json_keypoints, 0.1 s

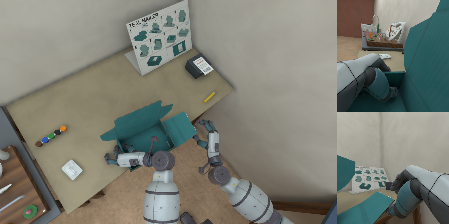R 542 -317 62, 85 -10 -51, 31 -70 64, 45, tips 21 25 153, 30 90 155, 6 90 154. L 703 53 24, 70 -3 -71, -14 -99 -10, 33, tips 21 -42 153, 29 -67 155, 9 -124 159. Base. Camera 486 118 950, 22 -37 -90, -62 -77 16
{"right": {"points": [439.9, -305.1, 123.9, 532.4, -293.9, 41.6, 552.2, -339.4, 83.0], "thumb": [20.6, 24.9, 153.4], "index": [30.0, 89.7, 154.7], "middle": [5.9, 89.9, 154.3]}, "left": {"points": [618.5, 56.6, 109.8, 699.2, 27.3, 21.8, 706.3, 79.2, 26.9], "thumb": [20.9, -42.3, 152.8], "index": [29.2, -66.9, 155.2], "middle": [8.5, -123.7, 158.6]}, "base": [0.0, 0.0, 0.000]}

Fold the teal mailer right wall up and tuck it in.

{"right": {"points": [447.2, -309.3, 145.5, 539.1, -288.9, 64.6, 557.0, -340.5, 97.0], "thumb": [21.1, 25.9, 153.4], "index": [30.0, 89.8, 154.7], "middle": [6.0, 89.8, 154.9]}, "left": {"points": [613.4, 57.2, 93.2, 700.1, 35.0, 11.2, 705.1, 72.2, 15.1], "thumb": [19.4, -52.7, 149.5], "index": [29.2, -52.9, 150.3], "middle": [8.5, -123.8, 158.6]}, "base": [0.0, -0.2, 0.000]}
